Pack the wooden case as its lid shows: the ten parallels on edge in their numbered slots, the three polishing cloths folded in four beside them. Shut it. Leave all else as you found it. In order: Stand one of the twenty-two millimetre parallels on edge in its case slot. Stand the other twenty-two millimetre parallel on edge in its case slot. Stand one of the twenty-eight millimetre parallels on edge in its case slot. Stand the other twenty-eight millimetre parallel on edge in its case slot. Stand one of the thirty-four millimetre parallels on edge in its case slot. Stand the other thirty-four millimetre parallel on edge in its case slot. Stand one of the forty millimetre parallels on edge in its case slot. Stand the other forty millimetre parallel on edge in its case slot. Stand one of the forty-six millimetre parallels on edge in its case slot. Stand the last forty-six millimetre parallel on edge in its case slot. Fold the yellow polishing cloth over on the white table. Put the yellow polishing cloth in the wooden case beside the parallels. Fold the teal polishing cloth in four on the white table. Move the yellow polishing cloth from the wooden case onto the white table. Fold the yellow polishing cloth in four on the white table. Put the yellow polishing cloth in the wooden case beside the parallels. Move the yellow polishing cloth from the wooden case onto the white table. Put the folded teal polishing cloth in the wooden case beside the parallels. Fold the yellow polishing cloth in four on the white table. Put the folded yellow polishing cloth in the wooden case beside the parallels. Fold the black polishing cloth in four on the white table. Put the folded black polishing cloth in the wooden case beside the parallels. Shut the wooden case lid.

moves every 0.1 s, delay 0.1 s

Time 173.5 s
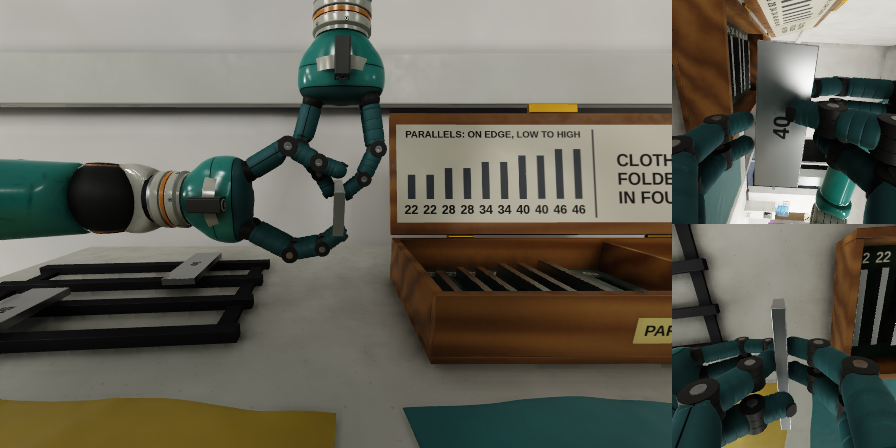C512 R504505331500600500600500500004t500488645i512508646m488508646e568457296 L500509322600502499502400500049t500533645i512467647m488467647e388501272 E500512

L499500499
R501499500 L496500499
R504499500 L490500500
R506499499i500475486 L484500500
R509499499 L478500500
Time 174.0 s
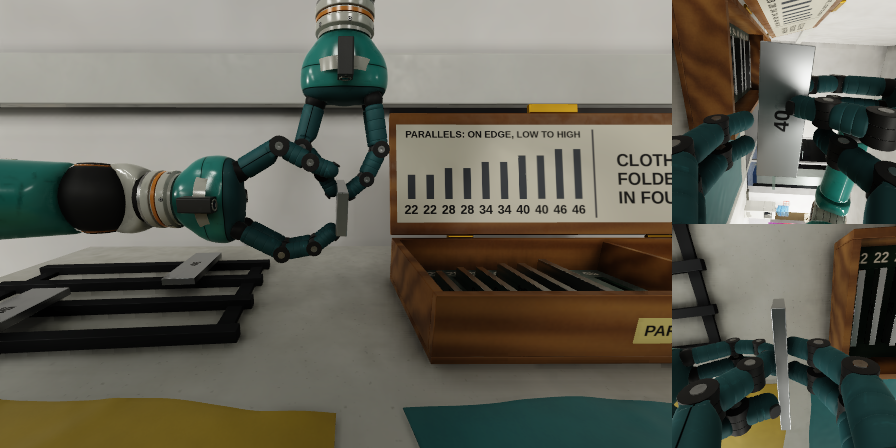C512 R505506331500600500600500500004t500488645i512508646m488508646e569457296 L497509322600502499502400500049t500533645i512467647m488468647e387501271 E500512

R512499500 L474500500500500502500m500499500
R516499501 L474500499500499505500
R519500501 L474500498500499509500t500501501
R524501502e520498495 L474501498500500513500e484468494
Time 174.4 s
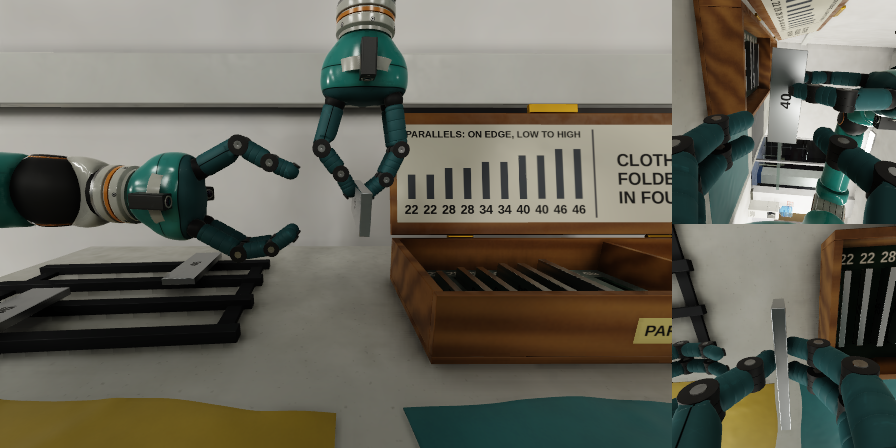C512 R511506331500600500600500500004t500487645i512508646m488508646e574457295 L486509322600507500507400500049t500533645i512467647m488467647e381497266 E500512

R527502502 L475501499499500515500t500501500i500499500e486464495
R529502502 L475500499499500516500t500501500e488465494
R530503502 L474500498499500516500m500499500e490467493
R530502503 L474501498500499516500t500501500i500499500
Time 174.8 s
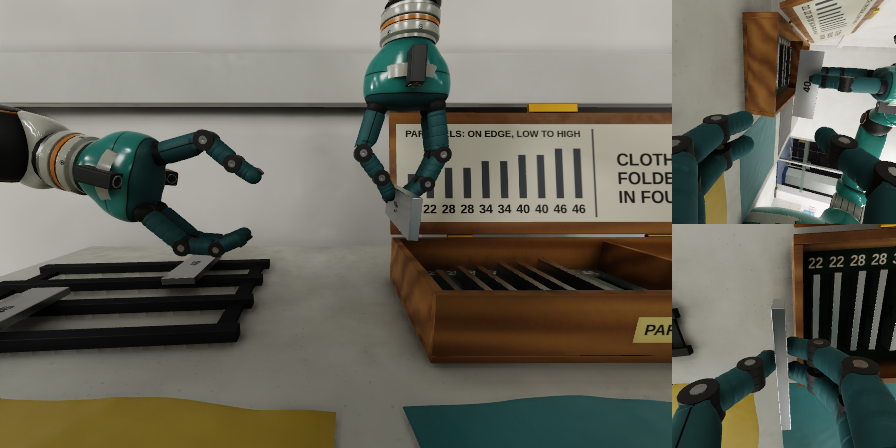C512 R523507332500600500600500500004t500487645i512508646m488508646e584457293 L475510322595530501530405501051t500534646i512467647m488467647e375483263 E500512

R530503503 L475501498500499517500t500501500i500499500
R531503503 L475501499499499517500m500499500
R531503503 L476501499499500516500t500501500i500499500m500499500
R530503503 L475501498499500516500i500499500
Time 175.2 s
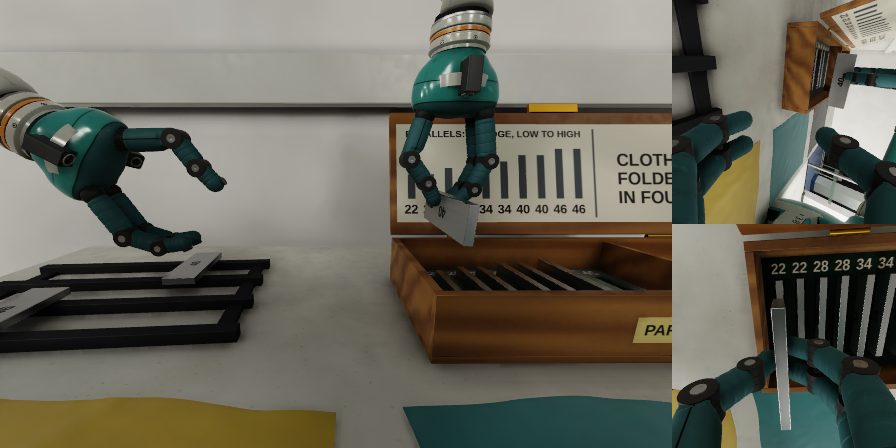C512 R536509333500600500600500500004t500487645i512508646m488508646e594459289 L463512321585552502552415502052t500535646i512466647m488466647e372471260 E500512

R530503502 L475501498499499517500t500501500m500499500
R530503502 L475501498499499517500i500499500m500499500
R530502503 L476502498499500516500t500501500i500498500m500498500
R530502503e517497488 L475502498499499516500t500501500
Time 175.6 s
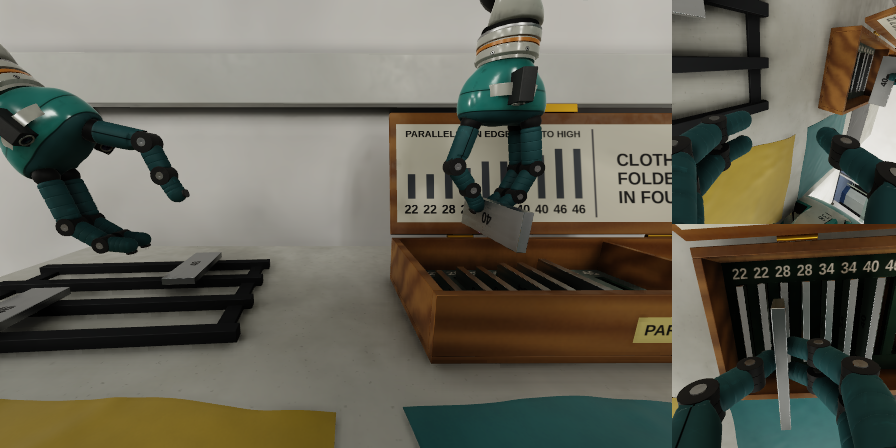C512 R550511334500600500600500500004t500487645i512508646m488508646e603460284 L452513321570572502572430504054t500536645i512465647m488465647e371463258 E500512

R530503503 L475502499499499517500t500501500
R530503502 L476502498499499517500t500501500
R530503502 L476502498499499517500t500501500i500499500m500499500
R530503503 L476502498499500517500t500501500
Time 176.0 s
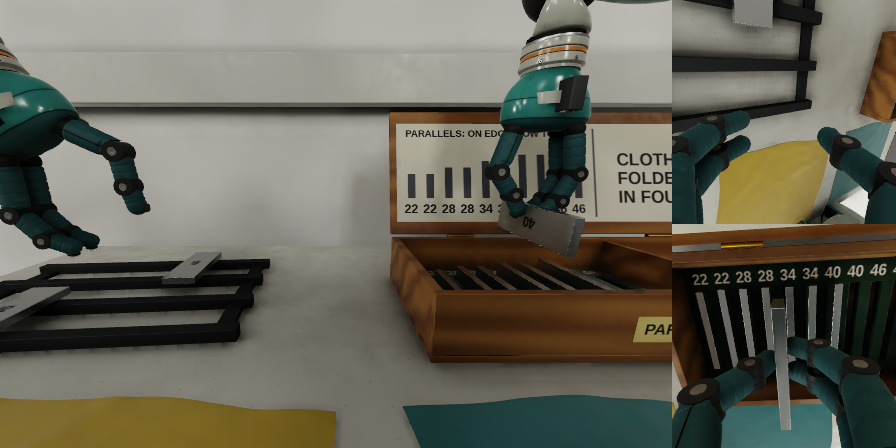C512 R563512335500600500600500500004t500488645i512508646m488508646e610460279 L440514320549587502587451505056t500537645i512464646m488464647e371458257 E500512

R530502503 L476502499499500516500t500501500i500499500m500499500
R530503503 L476503499499499515500t500501500e502493501
R529503503 L476505498500499515500e502494501
R526504502 L477508498499500513500e501495500
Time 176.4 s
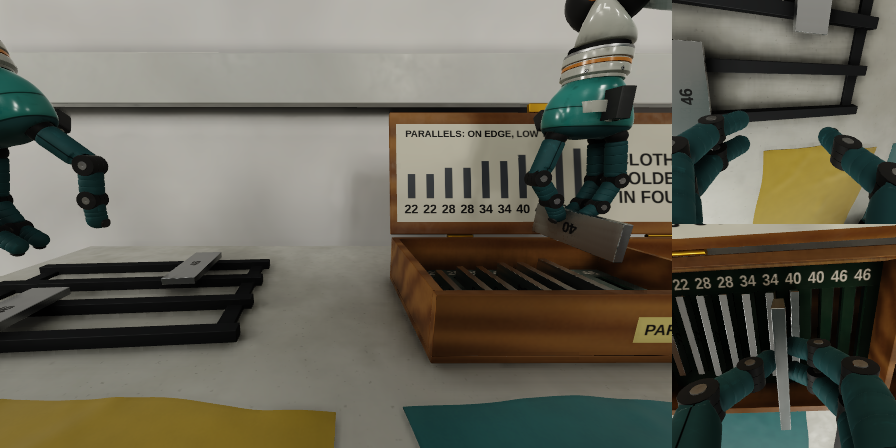C512 R576514336500600500600500500003t500488645i512508646m488508646e615460274 L429516320527596502596473507057t500538645i512463646m488463647e372455257 E500512

R523507501500500500500 L477512498499500510500e501499501
R516509501 L478513499500500509500
R509512501 L478515498499500508500
R505513501 L479515499499500507500
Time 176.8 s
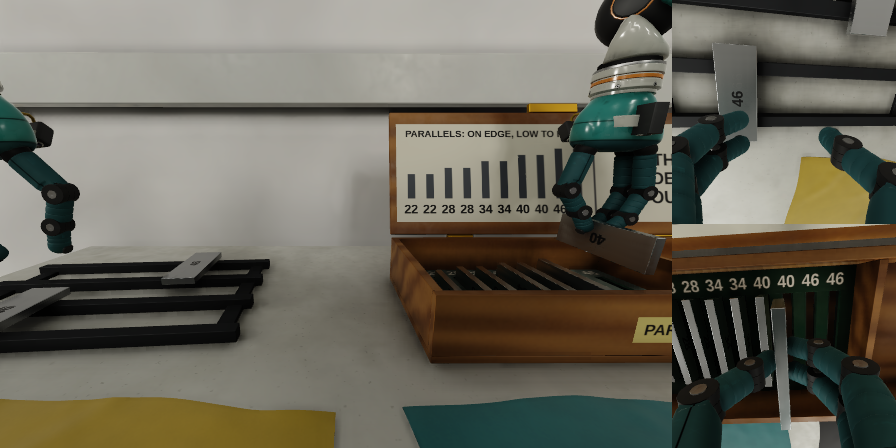C512 R585518336500600500600500500003t500487645i512508646m488508646e619462270 L419521319512599501599488506058t500538645i512463646m488463647e372455257 E500512

R503514500 L479516499500500507500
R501512500 L481513499500500506500
R500509499 L485510499500500505500
R500505499 L491506499500500504500
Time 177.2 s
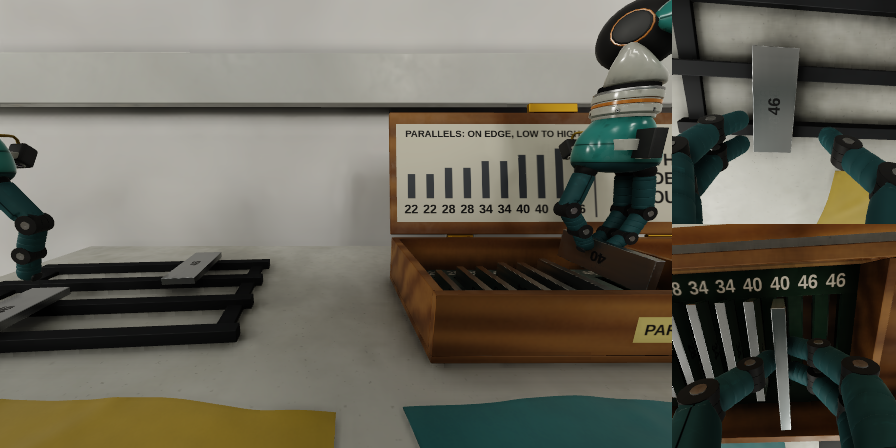C512 R586524337500600500600500500003t500488645i512508646m488508646e619464270 L410527319503600500600497506058t500538645i512463646m488463647e371456256 E500512

R500502500 L496504499
Ri500475485 L499501500
hold
hold
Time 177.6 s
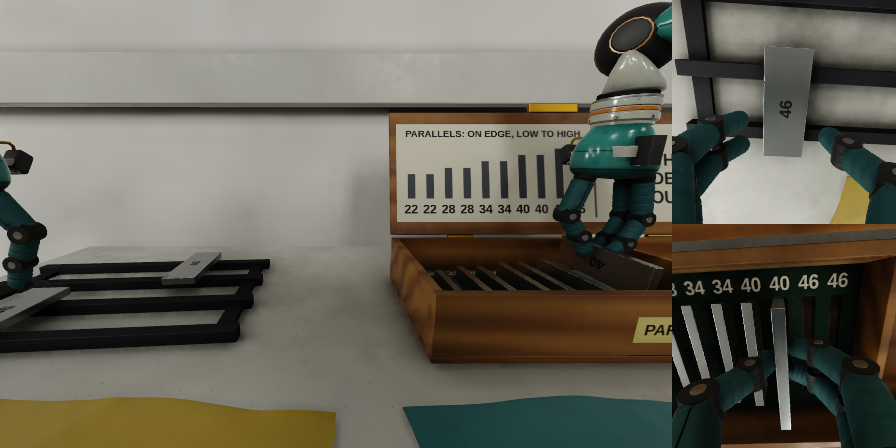C512 R586526336500600500600500500003t500487645i512508646m488508646e620465270 L408528319500600500600500506058t500538645i512463646m488463647e371456256 E500512

L500500500
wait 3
R499498500
hold
hold
R500498499
hold
R500499500
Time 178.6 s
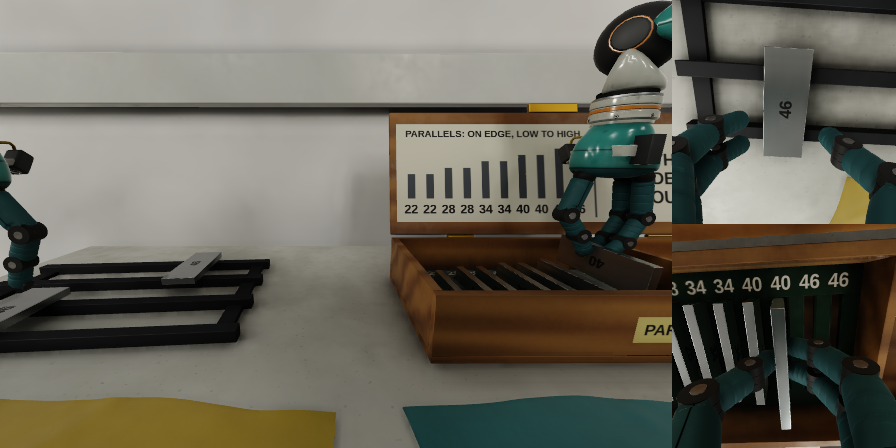C512 R586525336500600500600500500003t500487645i512508646m488508646e620465270 L408528319500600500600500506058t500538645i512463646m488463647e371456256 E500512

R500500500 L500501500
R500502500499500500500 L500504500
R501505500497500499500 L500507499
R501507500496500499500 L500509499
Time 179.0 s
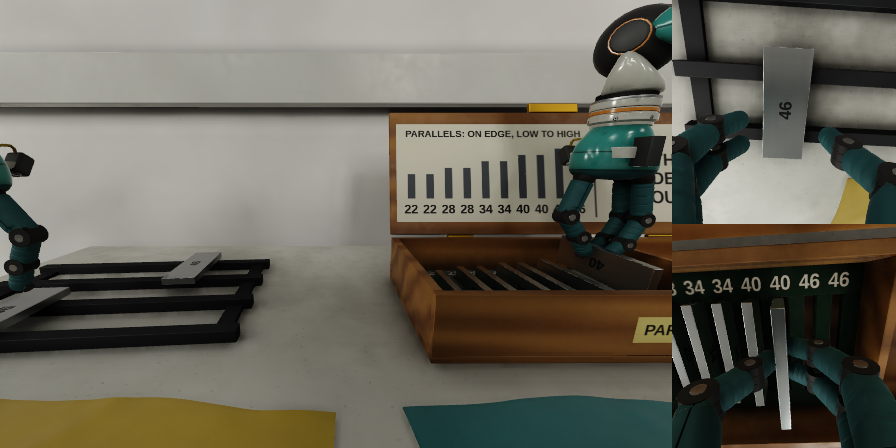C512 R586526336500600499600500500003t500487645i512508646m488508646e619465270 L408530319500600500600500506058t500538645i512463646m488463647e371457256 E500512

R500507500497500499500 L500511500
R500507499 L501512500
R500506499499501499500 L501512500
R500505500 L500511500500499500500
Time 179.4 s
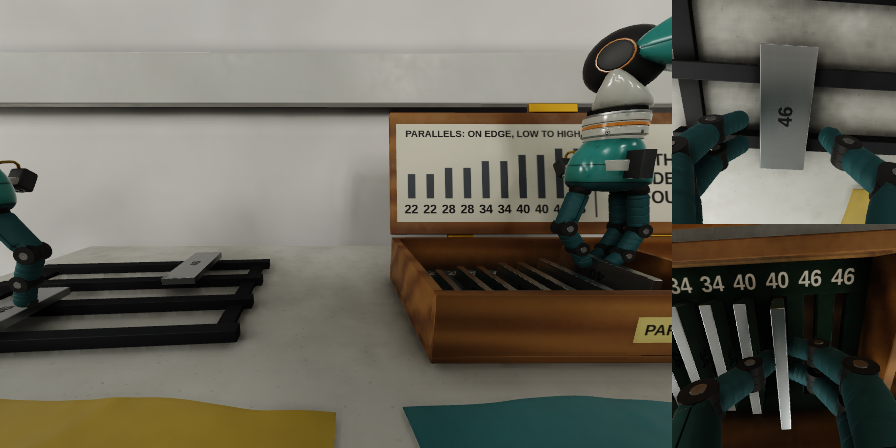C512 R587530336502600495600498500003t500487645i512508646m488508646e618467272 L409534319500600500600500506058t500538645i512463646m488463647e371458256 E500512

R500504500 L499510500
R500504500 L500508500500500500500
R500504500 L500507500
R500503500 L500505500
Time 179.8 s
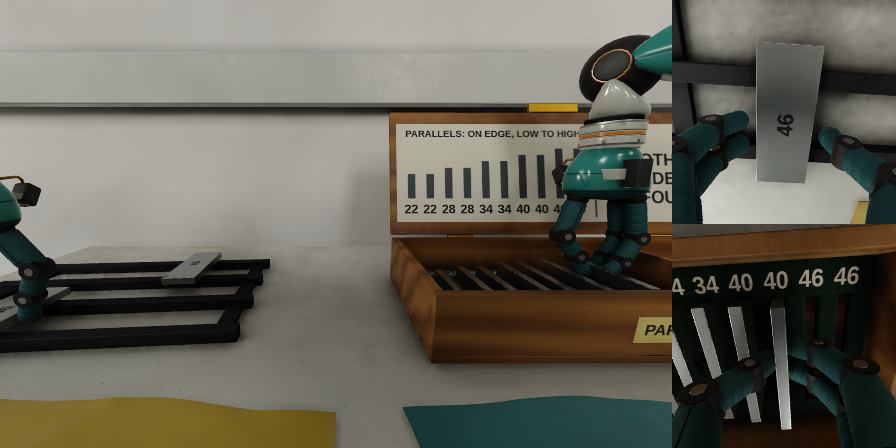C512 R587532336502600495600498499003t500487645i512508646m488508646e618468272 L409538319500600500600500507058t500538645i512463646m488463647e371460257 E500512

R500501500
L500501499
hold
Lm500499500
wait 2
Rt500516493i500486494m500487495 Lt500492500i500508500m500508500
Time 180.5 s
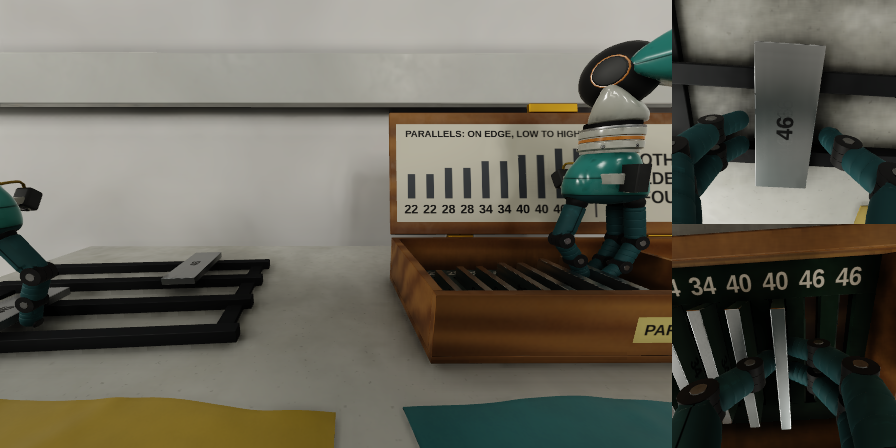C512 R587533336502600495600498499003t500487645i512508646m488508646e618469272 L409539319500600500600500507058t500538645i512463646m488463647e371461258 E500512

Rt500499500i500499500m500499500 Lt500488500i500512500m500512500
Rt500498500i500501500m500501500 Lt500488500i500512500m500512500
Rt500498499i500503499m500502499 Lt500488500i500512500m500512500
Rt500498499i500504499m500504499 Lt500494498i500504499m500504499
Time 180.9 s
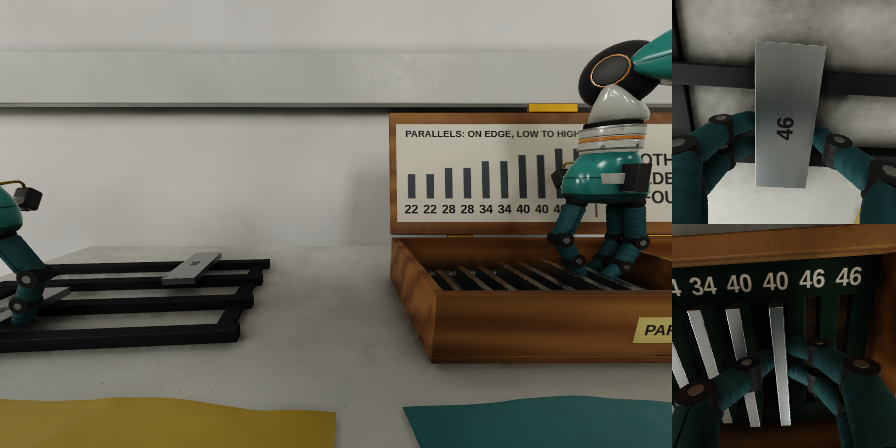C512 R587533336502600495600498499008t500484645i512509647m488510647e618469272 L408539319500600500600500507043t500530646i512471647m488470647e371461258 E500512

Ri500503500 Lt500481493i500514496m500514496
Rm500502500 Lt500469486i500524491m500523492
Rt500499500 Lt500466484i500527490m500527490
Lt500466485i500528490m500527491
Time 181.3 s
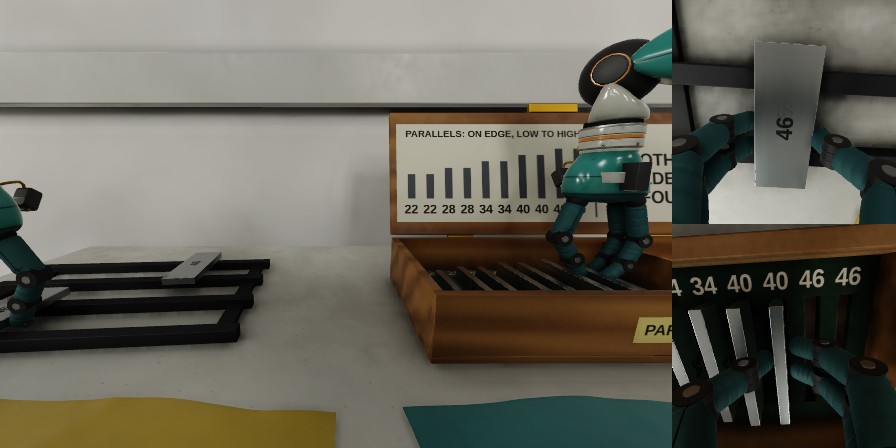C512 R587533336502600495600498499012t500483644i512512646m488513646e618468272 L408540319500600500600500507040t500528645i512472647m488471647e371461258 E500512

hold
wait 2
Rt500499501
R500501500
R500502500
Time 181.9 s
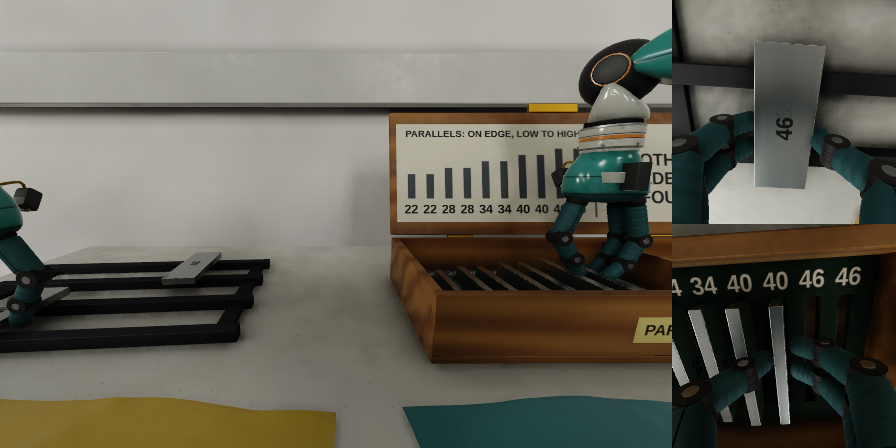C512 R587533336502600495600498499013t500483644i512512646m488513646e618468272 L408540319500600500600500507039t500528645i512472647m488471647e371461258 E500512

hold
Rt500499500
hold
hold
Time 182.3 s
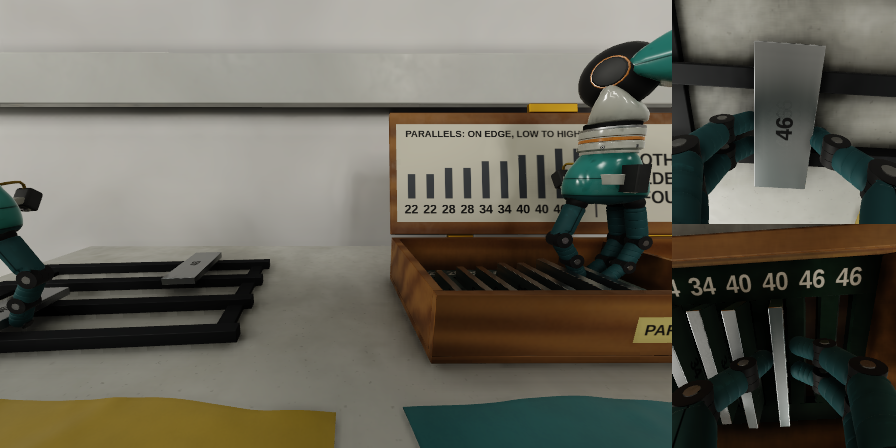C512 R587533336502600495600498499013t500482645i512512646m488513646e617469272 L408540319500600500600500507039t500528645i512472647m488471647e371461258 E500512

R500499500 L500499499
R500497500 L500497499
R500494499e500494499 L500493500
R500490499i500501500m500501500e501492498 L501488500
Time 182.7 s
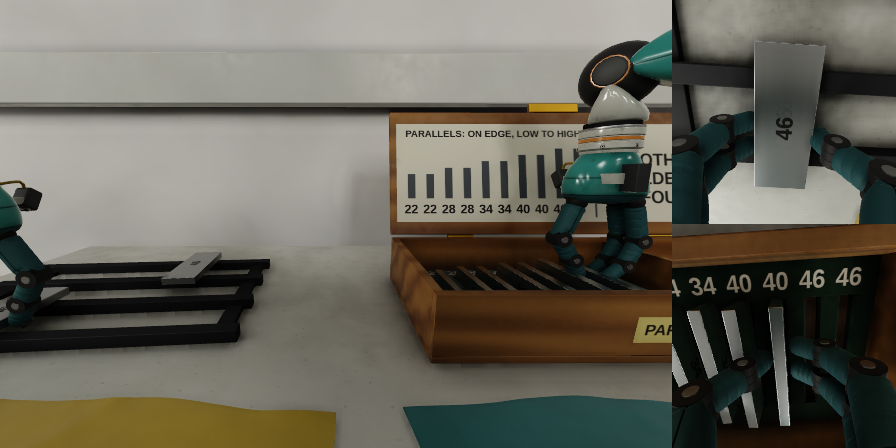C512 R587533336502600495600498499014t500482645i512512646m488513646e617469272 L408539319500600500600500507039t500528645i512472647m488471647e371461258 E500512

R499483498501499501500 L503483500500500499500
R498478497501499501500t500497500i500507500m500507500 L506482500500500497500
R496470497502500501500t500498500 L513478502501500494500
R492470495502500501500t500498500i500506500m500506500 L522479501501500491500
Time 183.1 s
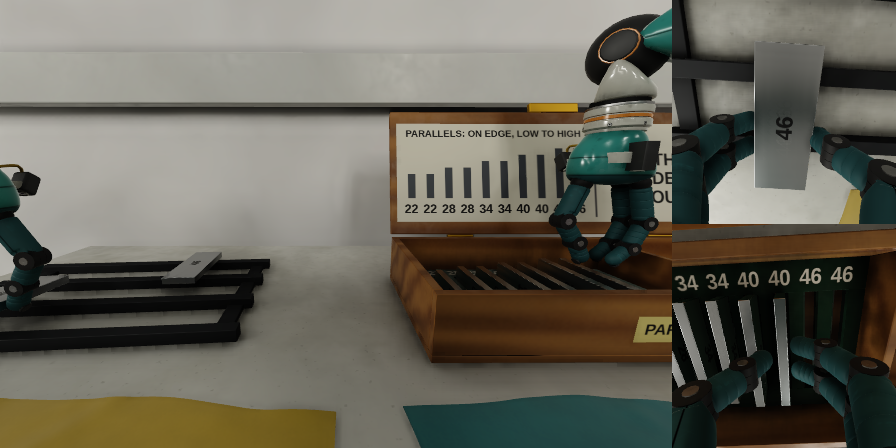C512 R586526336501600496600499500016t500481645i512514646m488514646e618465271 L410534319502600500600498507039t500528645i512472647m488471647e371459257 E500512

R485471495503500501500t500498500i500504500m500504500 L530478502502501488500
R478476495 L535479502501501486500e502495502
R470482496501500500500 L536480502501501485500e502495502
R464488497 L536481502501501484500
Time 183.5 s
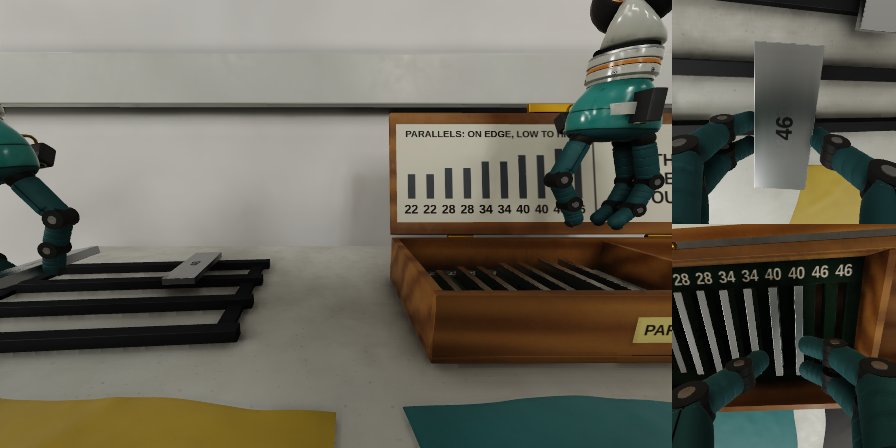C512 R580513334500600500600500500025t500479645i512520646m488520646e618460271 L422525319519598501598481506039t500528645i512472647m488471647e372457257 E500512

R461491498 L534484502501501484500
R460490498e481494516 L531487502501501483500
R461492497 L527491501501501483500
R461491497 L525494501501501483500
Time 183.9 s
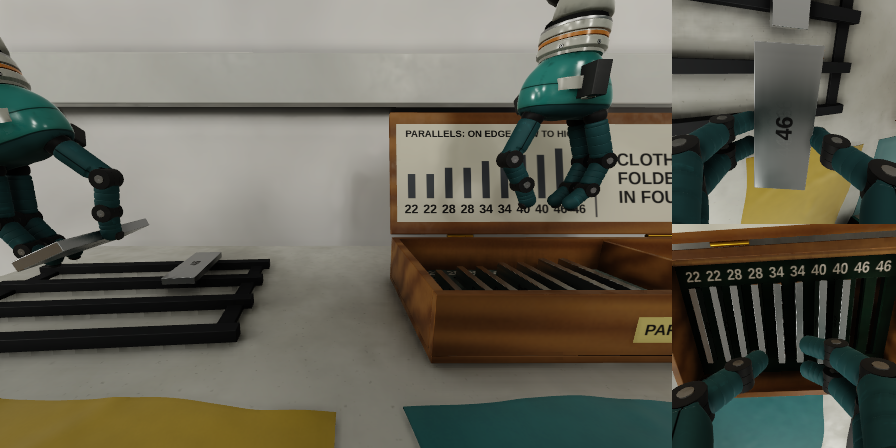C512 R563509333500600500600500500026t500478645i512521646m488521646e611458277 L438518320542591501591458504039t500528645i512472647m488471647e372457258 E500512

R461491498 L524495502501501483500
R460491498 L524496502501500483500
R461491498 L523496502501500483500
R461491498 L523496501501501483500
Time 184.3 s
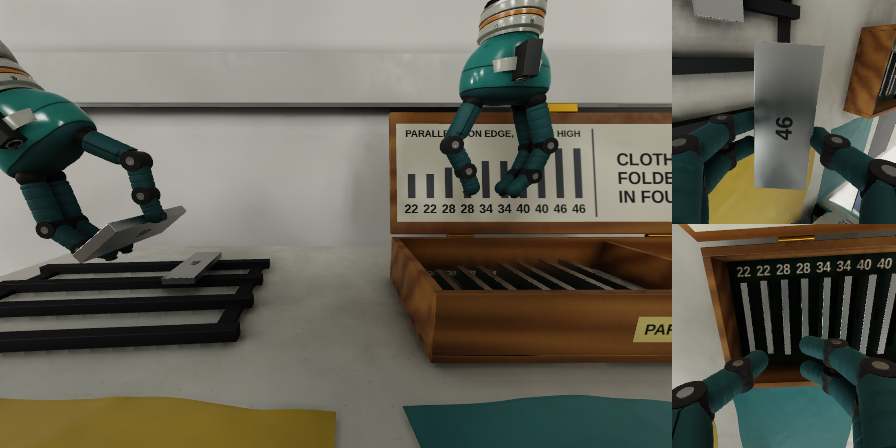C512 R545505333500600500600500500026t500478645i512521646m488521646e601457284 L449516320564577502577436503039t500528645i512472647m488471647e371461258 E500512

R461491497 L524496501501501483500
R461491497e471493511 L524496502501501483500
R461492498e469492510 L524497502501501483500
R462492498 L524497501501500483500
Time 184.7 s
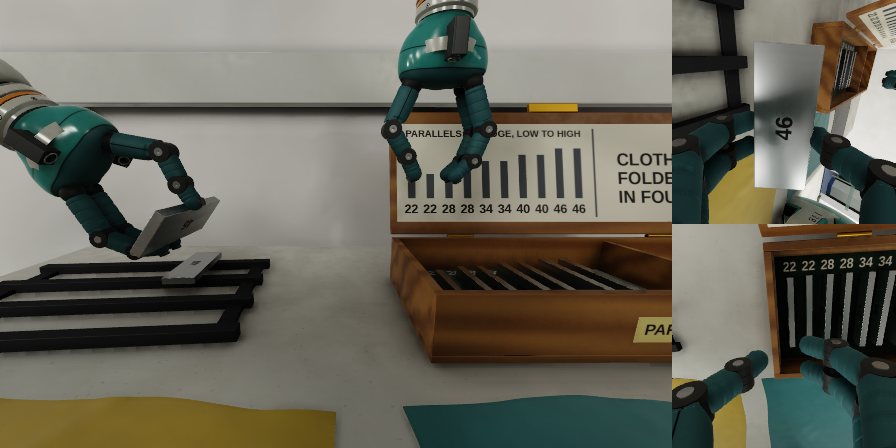C512 R528501332500600500600500500026t500478645i512521646m488521646e588455290 L461514321581558501558419502039t500528645i512471647m488471647e372468260 E500512

R465495498 L524498501501500483500e504522506
R467496498 L525497501501501483500e506524507
R471498499 L525497502501501483500e508528507
R476500500 L525496502501500483500
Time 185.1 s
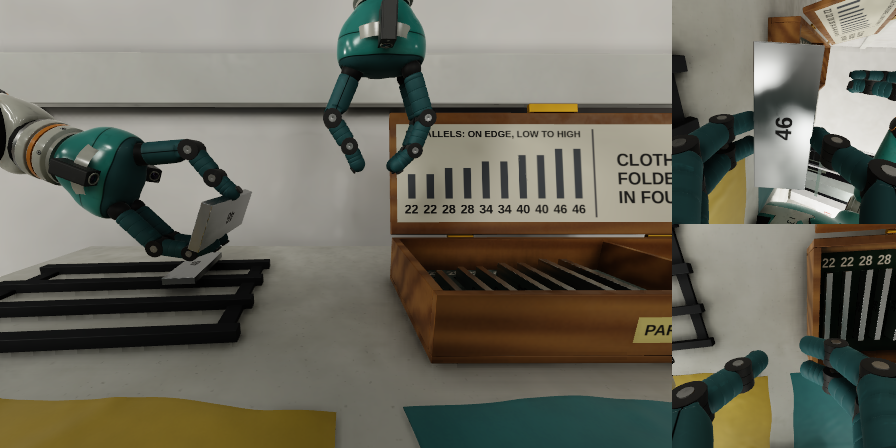C512 R512498331500600500600500500026t500478645i512521646m488521646e575453294 L472512322594535501535406501039t500528645i512471647m488471647e374478262 E500512

R483502500 L525498501500500484500
R489501500 L526497501500501484500i500529489m500528490
R494500500 L526497500501501487500
L526498500501500491500
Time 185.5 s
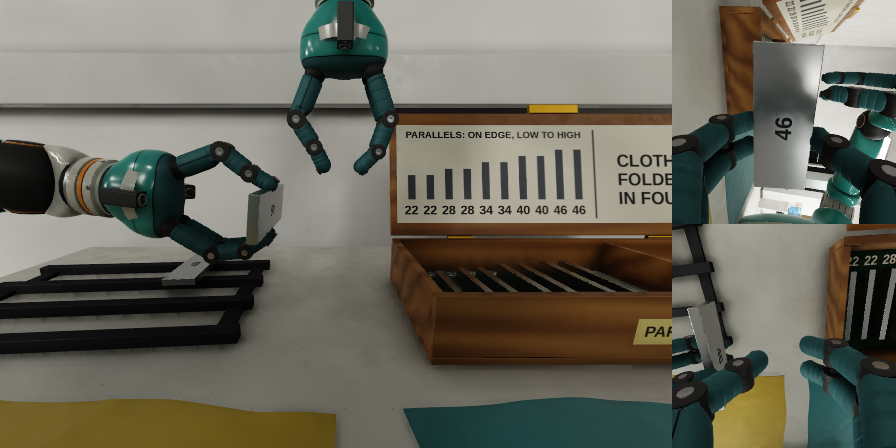C512 R504499332500600500600500500026t500478645i512521646m488521646e568453295 L483511322599511500511401501039t500528645i512471647m488471647e379493265 E500512

R499500499 L527499500500500495500
L526499500500500498500
L523499500
R501500500499500500500 L518499500
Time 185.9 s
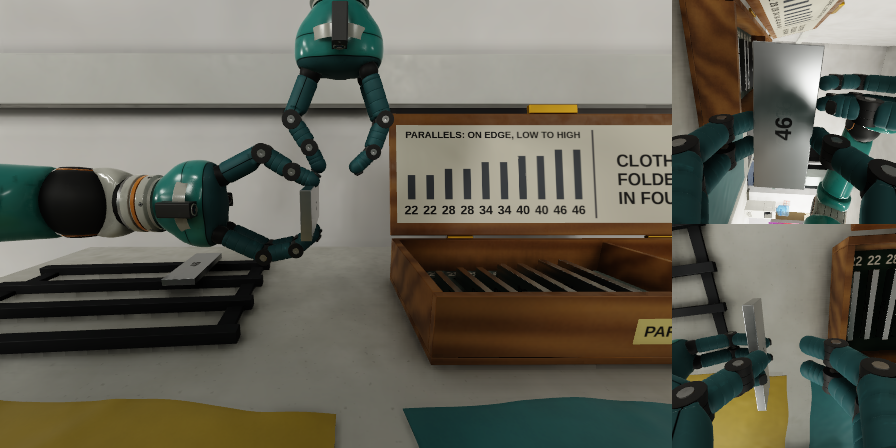C512 R503499331500600501600500500026t500478645i512521646m488521646e567453295 L495510322600502500502400500039t500528645i512471647m488471647e385500269 E500512

L511499499
R500500500 L506499499
hold
hold
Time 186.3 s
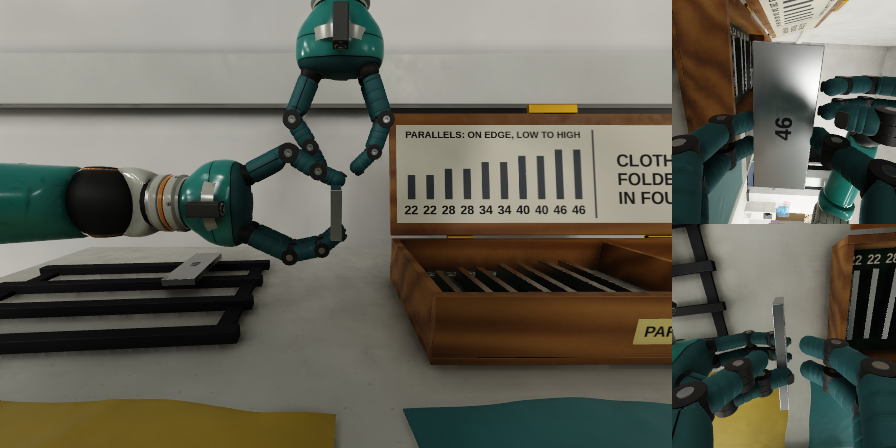C512 R503499331500600500600500500026t500478645i512521646m488521646e567453295 L500510322600502500502400500039t500528645i512471647m488471647e388501271 E500512

hold
R500500500500500499500
R499501500500500498500
R499502500500500495500
R499503499501500492500
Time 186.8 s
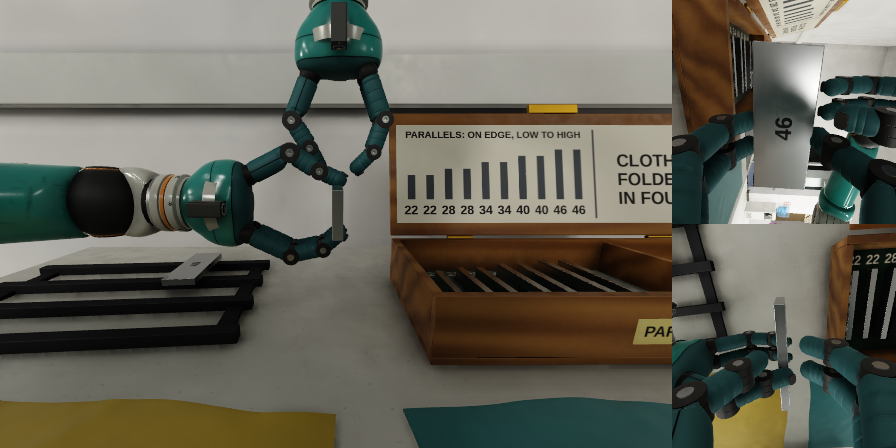C512 R503499332501600500600499500026t500478645i512521646m488521646e566453295 L500510322600502500502400500039t500528645i512471647m488471647e388501271 E500512

R498504499501499490500e481491499
R498505500500500490500e479487498
R498506499500500491500e481489498 Le499497502
R499507500500500492500e485495498
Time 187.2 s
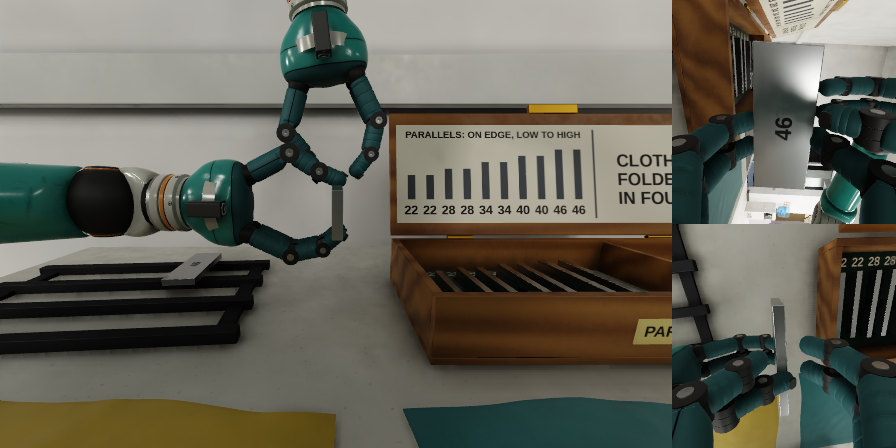C512 R503501332515599500599485500026t500478645i512521646m488521646e558449295 L500510322600502500502400500039t500528645i512471647m488471647e388501271 E500512

R500507500t500505499i500496499m500497499e492499499
R500509499500500498500t500501500i500499500m500499500
R501507500t500507498i500495499m500495499
R501505500t500499501i500501501m500500501
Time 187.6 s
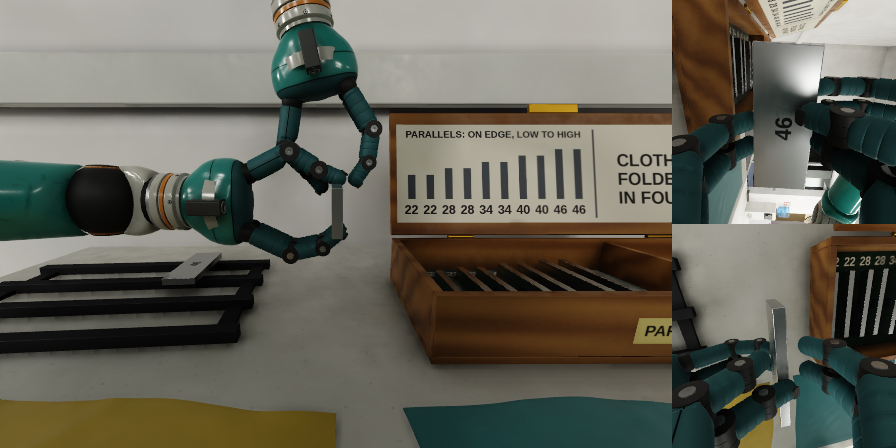C512 R503504331522597500597478500022t500481645i512519646m488520646e554448295 L500510322600502500502400500039t500528645i512471647m488471647e388500272 E500512

R500502500
Ri500502501
hold
hold
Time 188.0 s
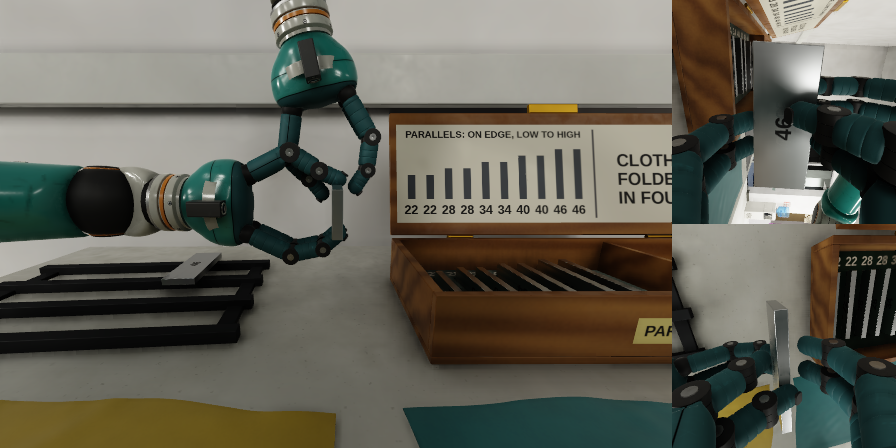C512 R503505331523597500597477500022t500480646i512519647m488519647e554449295 L500510322600502500502400500039t500528645i512471647m488471647e388500272 E500512

Rt500505500i500495500m500495500
hold
Rt500505500i500494500m500495500
Rt500505500i500494500m500494500
Rt500505500i500494500m500495500
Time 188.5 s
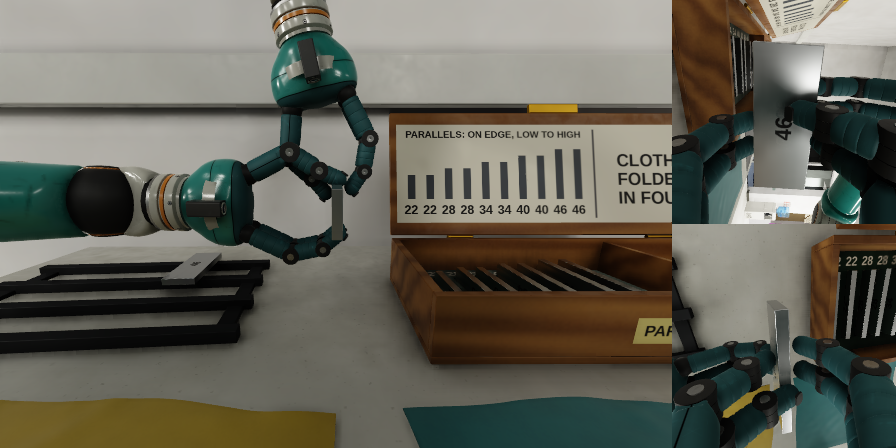C512 R503505331523597500597477500013t500485646i512514647m488515647e554449295 L500510322600502500502400500039t500528645i512471647m488471647e388500272 E500512

Rt500501500i500494500m500494500 Lt500468486
Rt500499500i500494500m500494500
Rt500503499i500498499m500499499
Rt500516493i500491495m500491495
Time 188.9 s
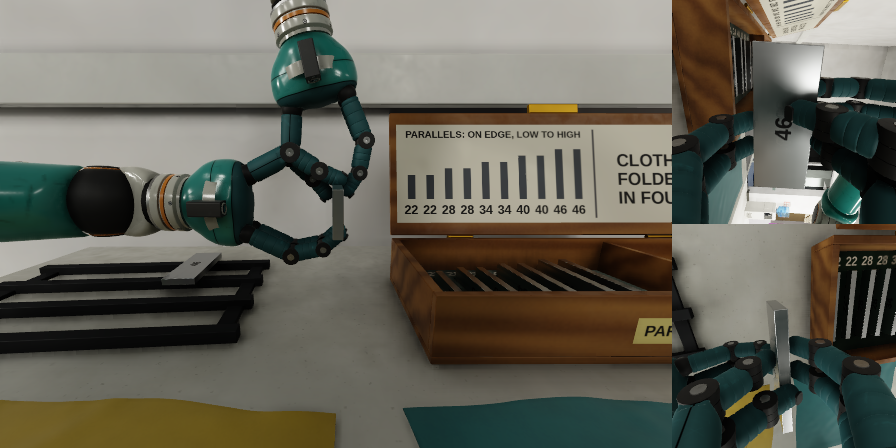C512 R503505332523597500597477500008t500485646i512510648m488510647e554449295 L500510322600502500502400500039t500527645i512471647m488471647e388500272 E500512

Rt500528485i500483490m500483490
Rt500534479i500475486m500476487
Rt500532480 L500500500
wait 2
Lt500483495i500516496m500515496
Lt500499500i500501500m500501500
Lt500501500i500499500m500499500
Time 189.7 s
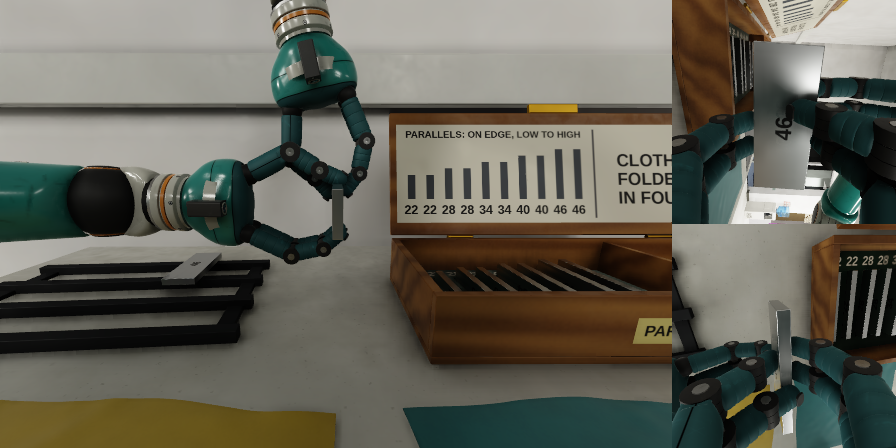C512 R503505331523597500597477500004t500489645i512509646m488509646e554449295 L500510322600502500502400500040t500528645i512471647m488471647e388501272 E500512

Lt500503500i500498500m500498500
Lt500504500i500497500m500497500
Lt500506500i500495500m500495500
Li500495499
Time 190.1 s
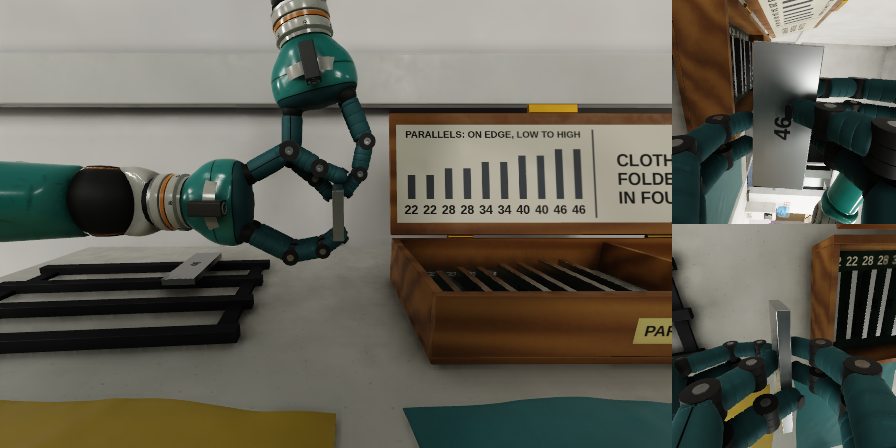C512 R503505331523597500597477500004t500489645i512509646m488509646e554449295 L500510322600502500502400500046t500531645i512468647m488467647e388501272 E500512

Lt500504500i500497499
Lm500500499
L500501500
Li500501500
hold
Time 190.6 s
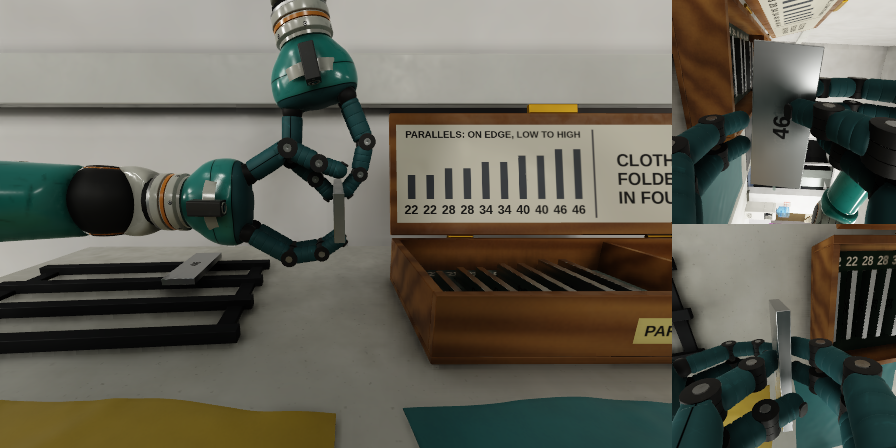C512 R503505331523597500597477500004t500489645i512509646m488509646e554449295 L500510322600502500502400500055t500536645i512464646m488464646e388500272 E500512

hold
R501498500 L499500499
R502498500 L496500499
R505499499 L491499500
R508499499 L486500500
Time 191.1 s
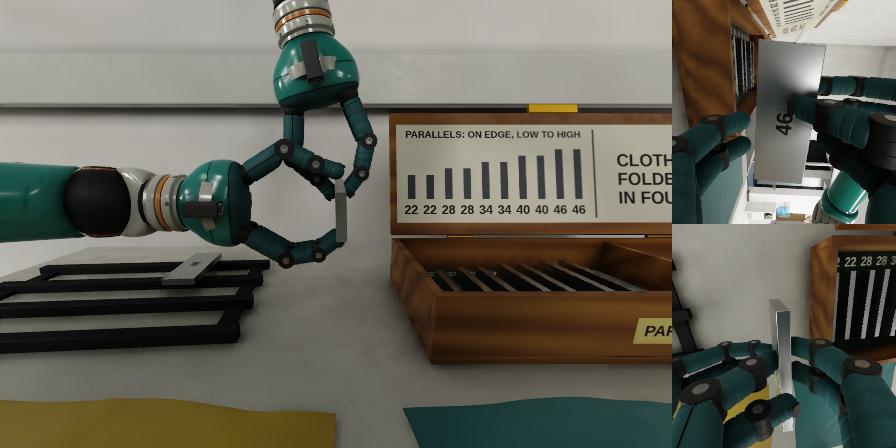C512 R503505332523597500597477500004t500489645i512509646m488509646e555449295 L499510322600502500502400500055t500536645i512465646m488465646e388500271 E500512

R512499500 L480500500
R516499501 L476500501500500501500
R521499501 L478500502500500504500
R525500501 L480500505500500508500
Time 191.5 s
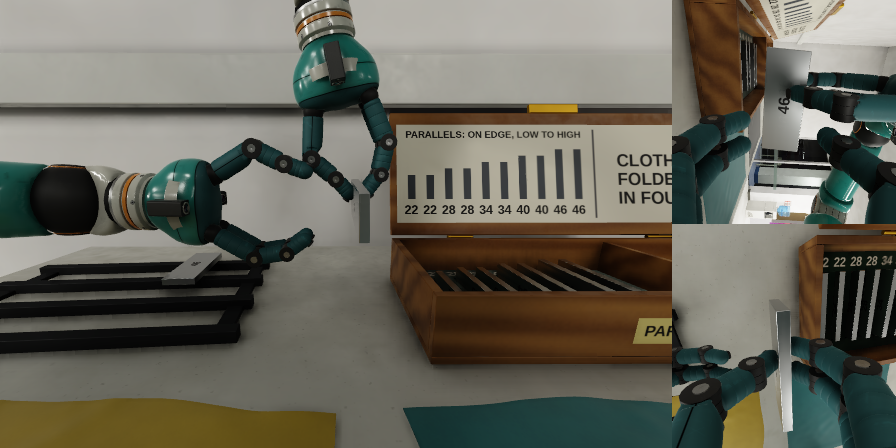C512 R510506332523597500597477500004t500489645i512509646m488509646e560449295 L490510323600503500503400500055t500536645i512465646m488465646e384499268 E500512

R529501502499500499500 L483500507500500511500
R532502503 L486500509499499514500t500501500i500499500
R533502503499500499500 L487500511499499515500
R532502502499500499500e524498495 L487500511499500516500
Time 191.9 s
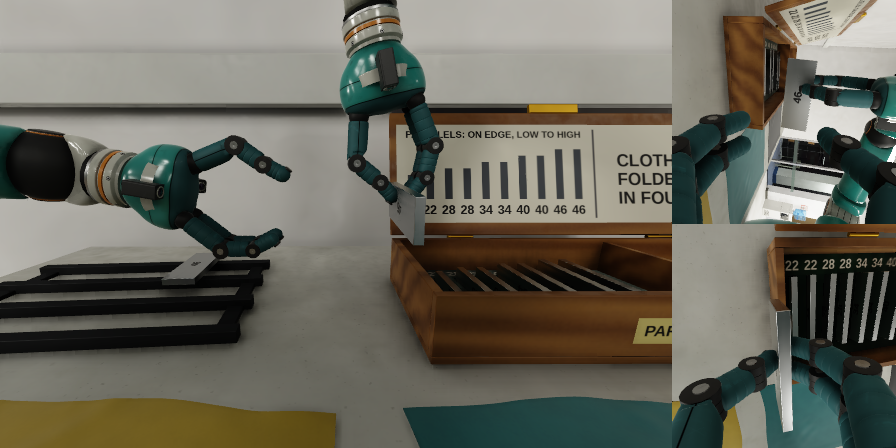C512 R523507332524597499597476500004t500489645i512509646m488509646e571450294 L483511326598521501521402501055t500537645i512464646m488465646e380489268 E500512

R532502502e524497494 L487501510499500516500
R532501503499500499500 L487500510500499516500m500499500
R533502502 L487501511499499516500
R532501502499500498500 L488500511499499516500
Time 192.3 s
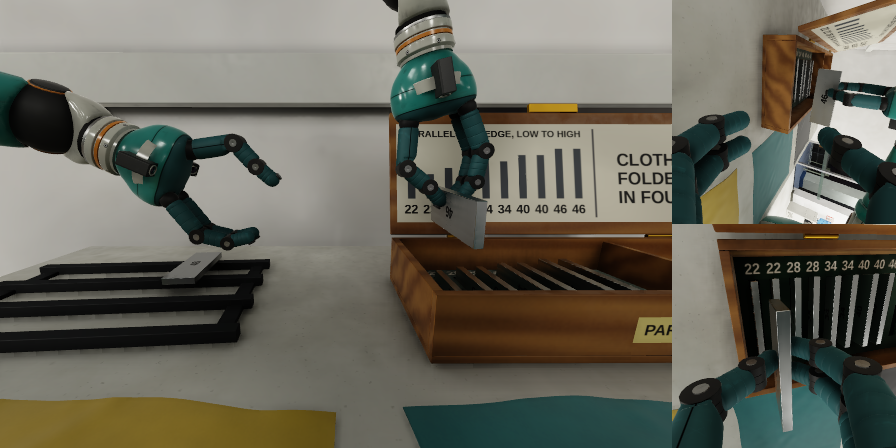C512 R537508333525597498597475501004t500489645i512509646m488509646e582450292 L477512331590544501544410502056t500537645i512464646m488464646e380477271 E500512

R532502503 L488501510499499516500e507475508
R532503503499500499500 L487501511500499516500
R532502502499500499500 L488501511500500516500
R532501502499500499500 L488500510499500516500t500501500
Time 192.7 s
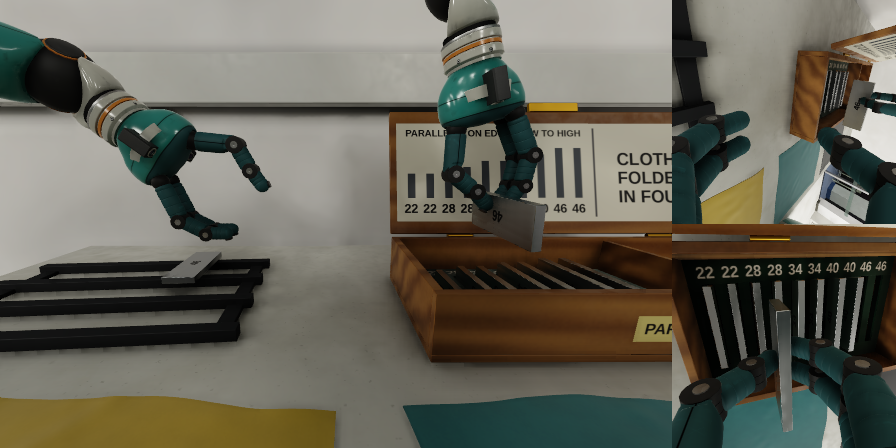C512 R552509334526596497596474501004t500489645i512509646m488509646e592450288 L471513336577564502564423503056t500537645i512464646m488464646e383467274 E500512

R532502503499500499500e516498491 L488501510499499516500
R533502503499500499500 L488501511499499516500
R532501503499501499500 L489501511499499516500
R532503502499501498500 L488502510500499516500
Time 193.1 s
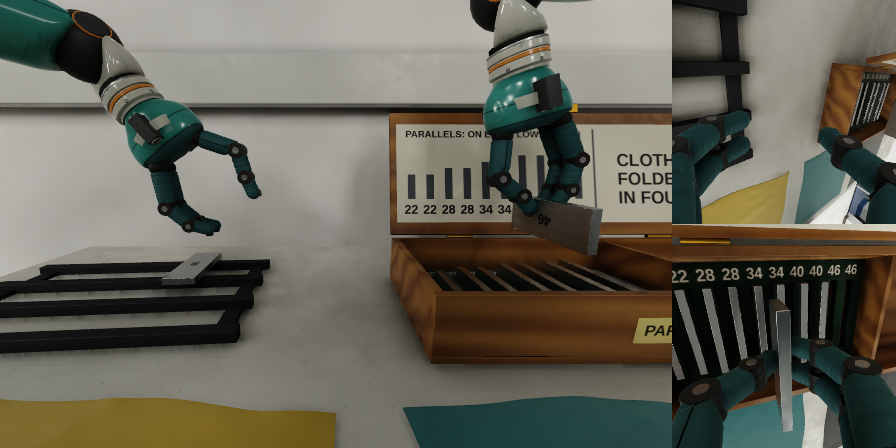C512 R566511335528596496596472501004t500489645i512509646m488509646e600451284 L465514341559581502581441504057t500538645i512464646m488464646e389460278 E500512

R532502503 L488502510500499516500
R533501503 L488501511499499516500i500499500m500499500
R533501503499500499500 L489502510499499516500
R532502502 L488503510499499516500
